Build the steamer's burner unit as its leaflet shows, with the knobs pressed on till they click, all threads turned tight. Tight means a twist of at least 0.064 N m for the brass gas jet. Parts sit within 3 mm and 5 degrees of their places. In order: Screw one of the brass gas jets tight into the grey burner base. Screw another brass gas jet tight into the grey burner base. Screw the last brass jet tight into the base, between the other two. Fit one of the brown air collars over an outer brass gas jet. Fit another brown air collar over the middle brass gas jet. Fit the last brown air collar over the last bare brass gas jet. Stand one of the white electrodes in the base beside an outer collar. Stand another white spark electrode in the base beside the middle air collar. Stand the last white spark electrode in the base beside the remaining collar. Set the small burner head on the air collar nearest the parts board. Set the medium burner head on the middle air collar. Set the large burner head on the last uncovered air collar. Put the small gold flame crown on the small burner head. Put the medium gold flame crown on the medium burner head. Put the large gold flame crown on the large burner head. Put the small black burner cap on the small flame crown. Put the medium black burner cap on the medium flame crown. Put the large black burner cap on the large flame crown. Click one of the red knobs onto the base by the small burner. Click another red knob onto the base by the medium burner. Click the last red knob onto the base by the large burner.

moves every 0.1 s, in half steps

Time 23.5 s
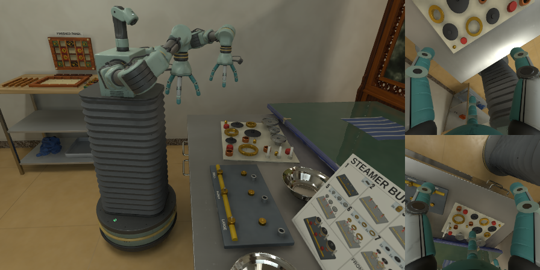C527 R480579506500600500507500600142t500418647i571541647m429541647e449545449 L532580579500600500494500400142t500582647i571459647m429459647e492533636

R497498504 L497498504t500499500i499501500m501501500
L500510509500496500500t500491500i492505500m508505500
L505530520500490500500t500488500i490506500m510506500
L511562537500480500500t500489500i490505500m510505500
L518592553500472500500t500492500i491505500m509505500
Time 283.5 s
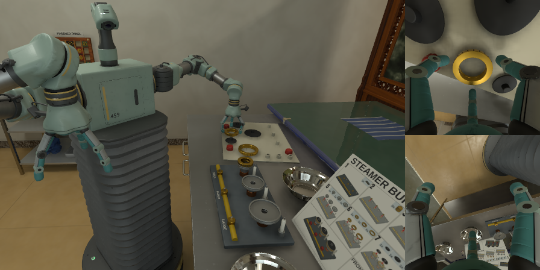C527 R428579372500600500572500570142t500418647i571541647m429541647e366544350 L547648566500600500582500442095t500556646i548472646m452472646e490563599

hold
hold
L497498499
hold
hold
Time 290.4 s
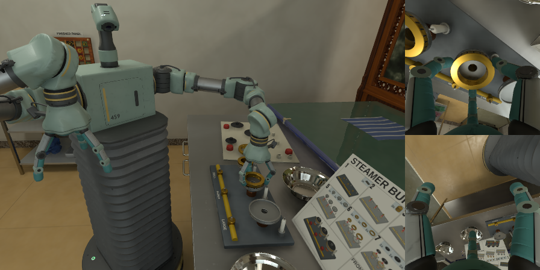C527 R428579371500600500572500570142t500418647i571541647m429541647e366544350 L551634432500600500592500460078t500547646i541477646m460477646e548569502

hold
Li487509498m512508498
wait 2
L499498503t500495499i493504499m506504499
Lt500499500i500499500m500499500
L499496503t500501500i501499500m499499500
L499494503t500502500i502499500m498498500
Lt500504500i503498500m497498500
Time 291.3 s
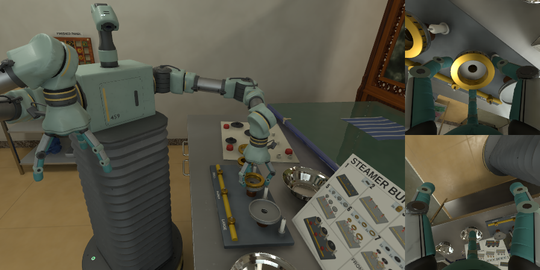C527 R428579371500600500572500570142t500418647i571541647m429541647e366544350 L551634432500600500592500460082t500549647i542476646m458476647e548570502

L499490503t500508500i507496500m493496500
L500468504t500515500i513492500m486492500
L501446515m488493500
L506438555
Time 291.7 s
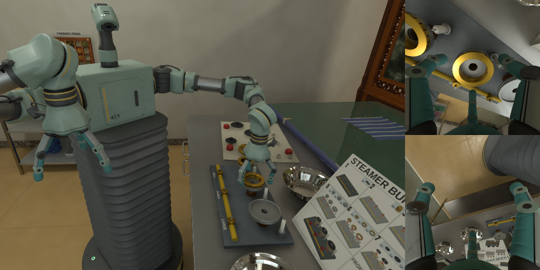C527 R428579371500600500572500570142t500418647i571541647m429541647e366544350 L551632432500600500592500460103t500560647i551470647m449471647e548568503

L510448601
L517468644
L521486667
L521496676
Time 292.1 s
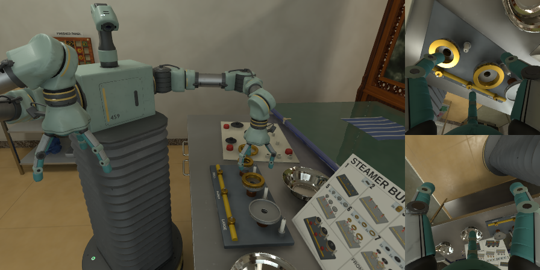C527 R428579371500600501572500570142t500418647i571541647m429541647e366544350 L554625450501600500592499460113t500565647i556468646m444468647e548564521

L522502678
L522504678
L522504678
L520504679
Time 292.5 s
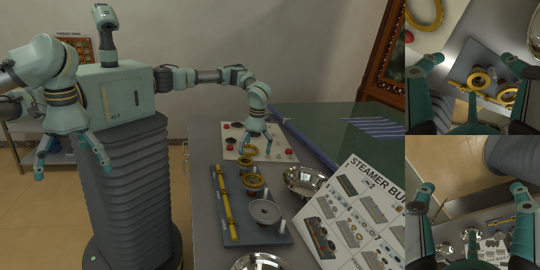C527 R428579372500600500572500570142t500418647i571541647m429541647e366544350 L558625478500600500592500460113t500565647i556468646m444468647e543564547

L519506677
L518516670
L519530657
L514550624
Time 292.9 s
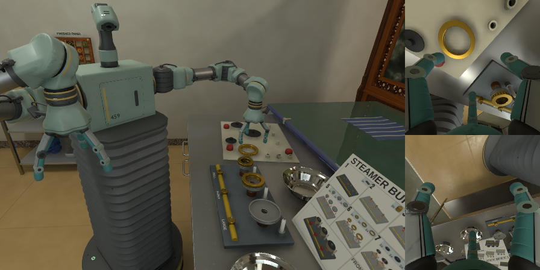C527 R428579372500600500572500570142t500418647i571541647m429541647e366544350 L562628504500600499592500460113t500565647i556468646m444468647e531564568

L509566589
L504566551
L502558528
L499536512
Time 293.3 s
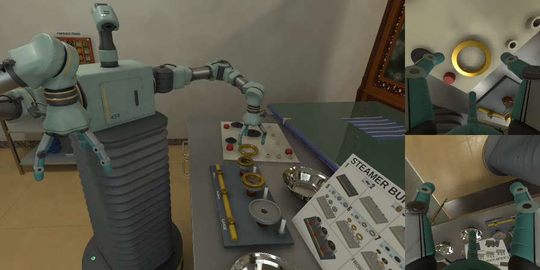C527 R428579372500600500572500570142t500418647i571541647m429541647e366544350 L563637515500600500592500460113t500565647i556468646m444468647e526565574

L498518505
hold
hold
hold
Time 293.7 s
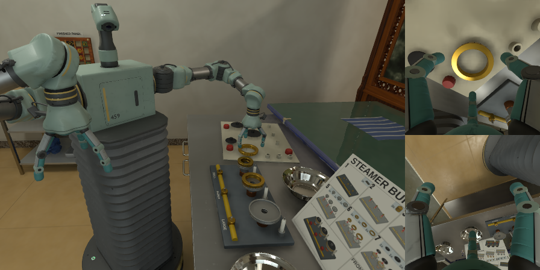C527 R428579372500600500572500570142t500418647i571541647m429541647e366544350 L563641516500600500592500460113t500565647i556468646m444468647e526565574

hold
hold
hold
L496496497
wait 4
L498522501
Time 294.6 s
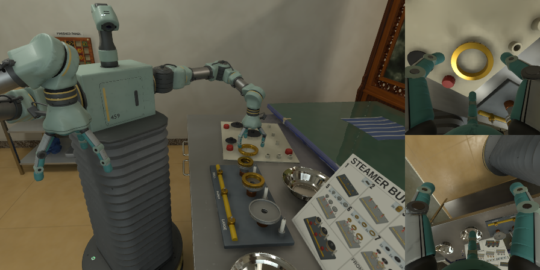C527 R428579372500600500572500570142t500418647i571541647m429541647e366544350 L563641516500600500592500460113t500565647i556468646m444468647e526565574

L498544501
L498558501
L498552501
L497536499
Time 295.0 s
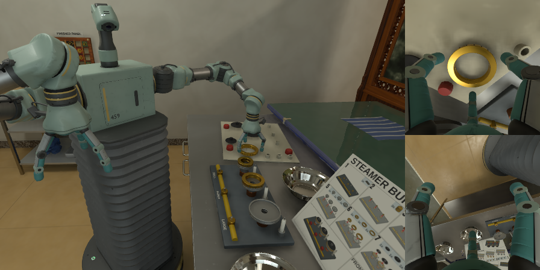C527 R428579372500600500572500570142t500418647i571541647m429541647e366544350 L563647516500600500592500460113t500565647i556468646m444468647e527566573

hold
hold
hold
hold
Lt500493500i496502500m504502500
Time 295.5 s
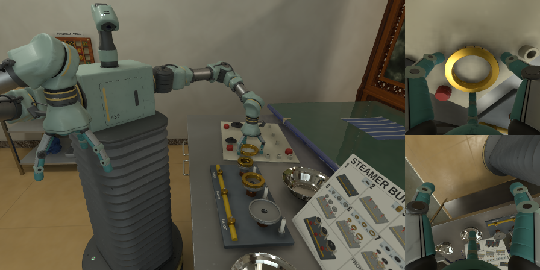C527 R428579372500600500572500570142t500418647i571541647m429541647e366544350 L563651516500600500592500460113t500565647i556468646m444468647e528567572

Lt500492500i495503500m509505500
Lt500494500m504502500
Li495503500m504502500
Li495503500m503502500
Li499501500
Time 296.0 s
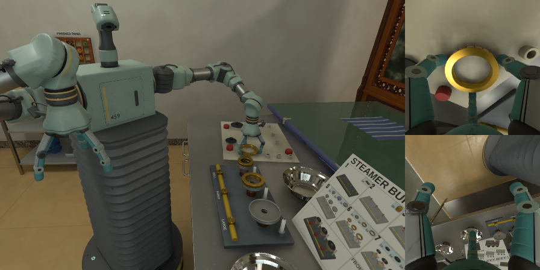C527 R428579372500600500572500570142t500418647i571541647m429541647e366544350 L563651516500600500592500460100t500558647i551470646m450471647e528567572

Lt500498500
L498496501t500501500i498501500m501500500
Lt500497500i493504500m506503500
Lt500492500i487507500m512506500
L498492501t500488500i483510499m516509499
L498470501m516509499
L497440499
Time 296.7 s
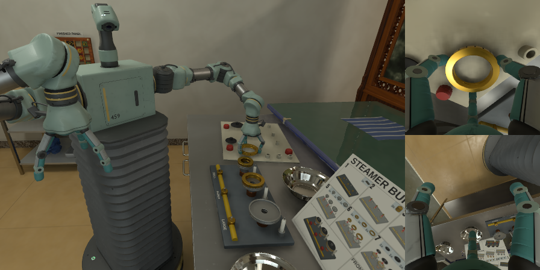C527 R428579372500600500572500570142t500418647i571541647m429541647e366544350 L563649516500600500592500460095t500556647i549472646m452473647e528567572

L497398493
L495372480i484508499
L492368442
L491388400
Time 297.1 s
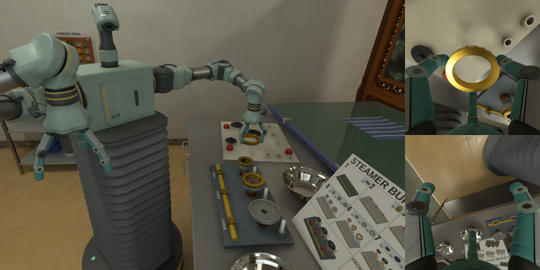C527 R428579372500600500572500570142t500418647i571541647m429541647e366544350 L563632512500600500592500460095t500556647i549472646m452473647e527565573

Re502502499 L487424360e572494400
L488456338
L485478328
L484488324
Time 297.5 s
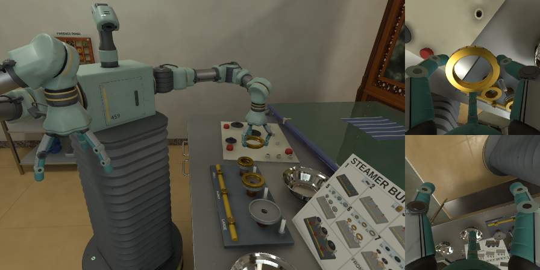C527 R428579371500600500572500570142t500418647i571541647m429541647e366545350 L562625491500600500592500460095t500556647i549472646m452473647e538564557

L483492322
L483494322
L483494322
L483496322
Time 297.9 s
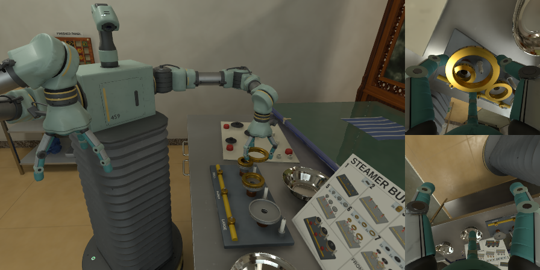C527 R428579372500600500572500570142t500418647i571541647m429541647e366544350 L559625459500600500592500460095t500556647i549472646m452473647e547565532

L483496322
L483496322
L484494324m516507498
L484494324
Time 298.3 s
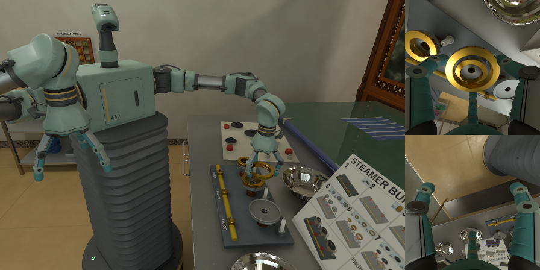C527 R428579371500600500572500570142t500418647i571541647m429541647e366544350 L557625432500600501592501460095t500556647i549472646m452473647e548565505

L484494329
L485496337
L487498354
L488502375
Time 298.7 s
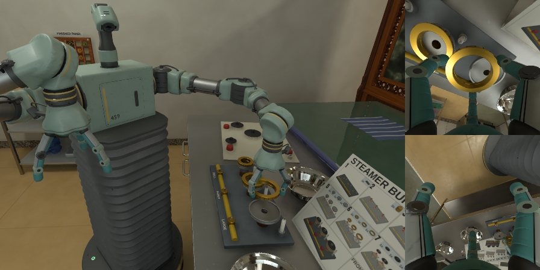C527 R428579371500600500572500570142t500418647i571541647m429541647e366544350 L555626406499600501592501460095t500556647i549473646m452473647e541565478

L492508407
L494512436
L497510466
hold
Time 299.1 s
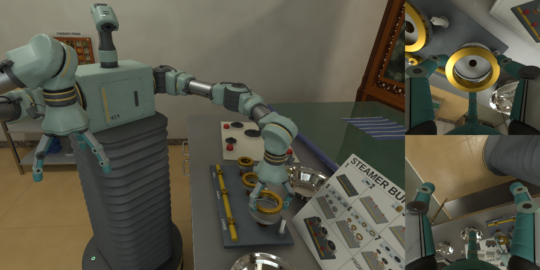C527 R428579371500600501572500570142t500418647i571541647m429541647e366544350 L554628396500600501592500460095t500556647i549473646m452473647e534566464

hold
Li483507499m516507499
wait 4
L499496507
hold
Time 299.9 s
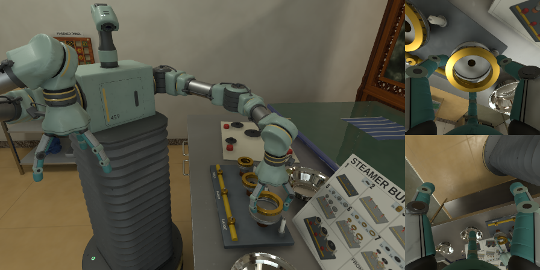C527 R428579371500600501572500570142t500418647i571541647m429541647e366544350 L554628395500600500592500460095t500556647i549472646m452473647e533566463

hold
hold
hold
L498510505
L496524506
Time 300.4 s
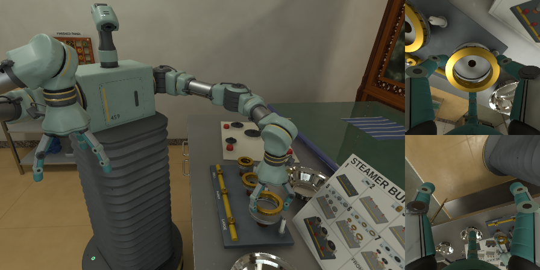C527 R428579371500600501572500570142t500418647i571541647m429541647e366544350 L554628395500600500592500460095t500556647i549472646m452473647e534566463

L496534506
L498532505
L500520504
hold
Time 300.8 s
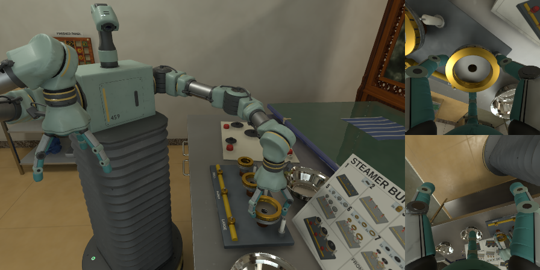C527 R428579371500600501572500570142t500418647i571541647m429541647e366544350 L554634396500600500592500460095t500556647i549472646m452473647e533570464

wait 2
L498498505t500495500i492504500m508503500
Lt500499500i500500501m500500501
Lt500502500i501499500m499499500
Lt500503500i502499500m498499500
Lt500504500i503498500m497498500
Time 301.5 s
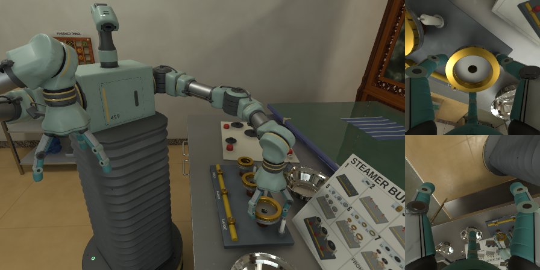C527 R428579371500600501572500570142t500418647i571541647m429541647e366544350 L554634396500600500592500460100t500559647i551471647m450472647e534570464

Lt500507500i506496500m493496500
Li505497500
hold
hold
hold
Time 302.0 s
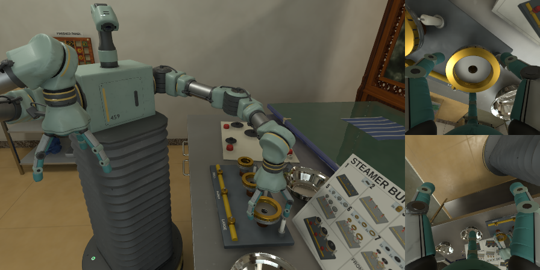C527 R428579371500600501572500570142t500418647i571541647m429541647e366545350 L554635396500600500592500460113t500565647i556468647m444468647e533570464

L499488503
L499472503m500499500
L499460503
L497456504
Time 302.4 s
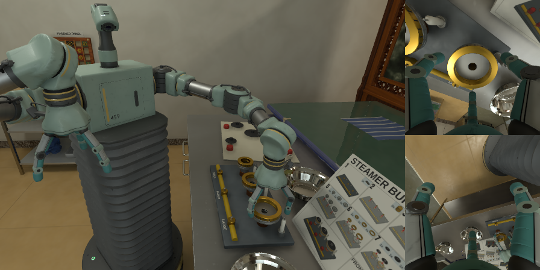C527 R428579371500600501572500570142t500418647i571541647m429541647e366544350 L554631396500600500592500460114t500565647i556468647m444467647e534568464

L497464504
hold
hold
hold
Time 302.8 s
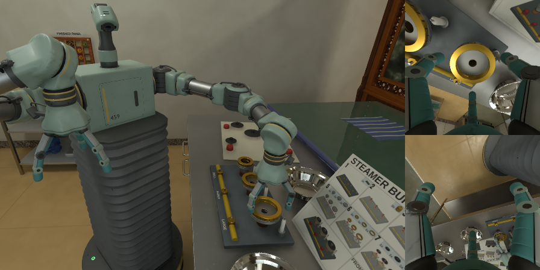C527 R428579371500600501572500570142t500418647i571541647m429541647e366544350 L554628396500600500592500460114t500565647i556468647m444467647e534566464

hold
L498472510t500496500i497502500m502502500
L497450521t500488500i490506500m509505500
L496448557
L493464598t500492500i490506500m509505500
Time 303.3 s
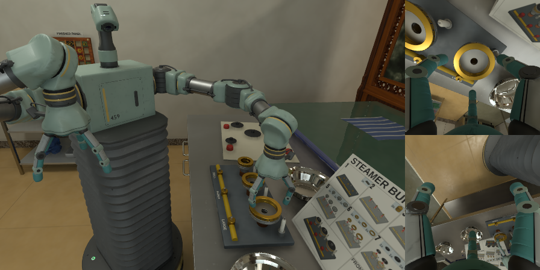C527 R428579371500600501572500570142t500418647i571541647m429541647e366544350 L554623398500600500592500460097t500556647i549472647m450471647e536562467

L490488638t500496500i490506500m509505500
L489502660t500497500i490506500m509506500
L486512672t500495500i490506500m510506500
L485518675t500493500i489506500m510506500
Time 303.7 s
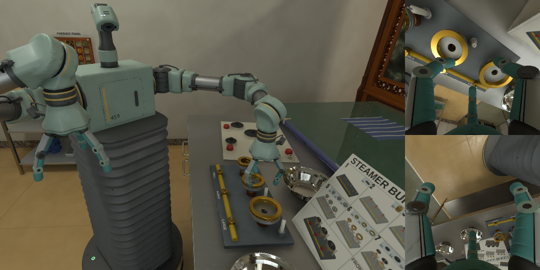C527 R428579371500600501572500570142t500418647i571541647m429541647e366545350 L553622420501600500592499460077t500551647i538479647m460477647e546562491

L484520678t500489500i489506500m511506500
L484522678t500488500i489506500m511506500
L484522678t500488500i489506500m511506500
L484520678t500487500i495503500m511507500
